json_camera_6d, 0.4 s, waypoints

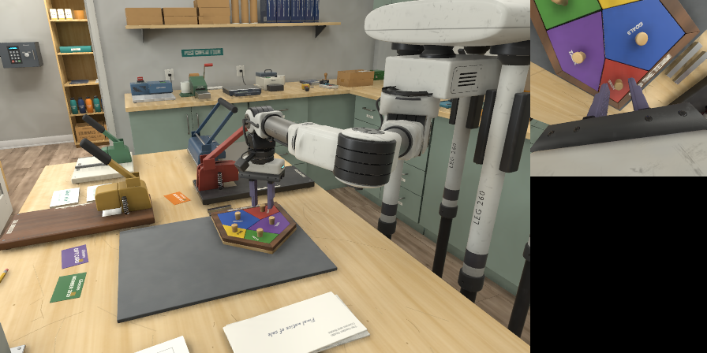R -7 69 992, 2 93 36, -94 -11 33, 34. Base. Camera 477, -2 -93 -36
{"arm": {"position": [-0.007, 0.069, 0.992], "rotation": [-0.348, 0.342, -0.873, -0.937, -0.107, 0.331], "gripper": 0.034}, "base": [0.000, 0.000, 0.000]}

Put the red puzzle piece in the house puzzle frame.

{"arm": {"position": [-0.006, 0.000, 0.950], "rotation": [-0.347, 0.342, -0.873, -0.938, -0.107, 0.331], "gripper": 0.071}, "base": [0.000, 0.000, 0.000]}
